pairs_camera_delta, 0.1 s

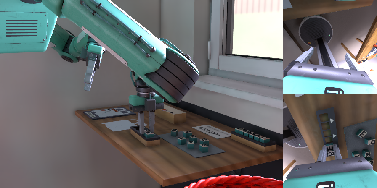R 18 122 1189, 2 98 20, 93 -9 35, 23. L -180 -35 1155, -20 95 -22, 15 -19 -97, 110. Camera 393, -1 -98 -19

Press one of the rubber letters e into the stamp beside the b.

R: position x=+0 y=+8 z=+1 grip=-23 | L: position x=+0 y=+0 z=+0
